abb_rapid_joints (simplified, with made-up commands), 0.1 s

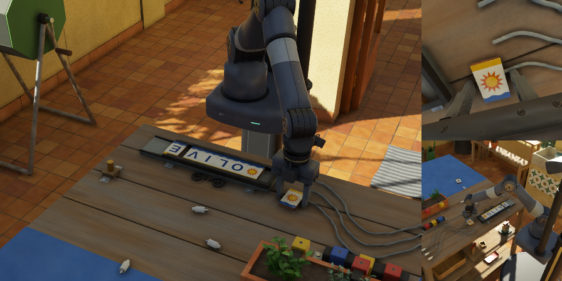R joints -36 54 66 0 59 -138, 511 323 14, 0 0 -100, 11 99 0, 60. Torso joints 444. Base. Camera 1648 624 962, -75 -35 -56, -43 90 0
MoveAbsJ [-35.5,54.3,66.4,0.0,58.9,-138.0], v10, fine, tool0;
g_MoveTo 60.1;
Set_torso [443.9];
Set_base [0.0,0.0,0.0];

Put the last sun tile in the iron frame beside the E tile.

g_MoveTo 39.2;
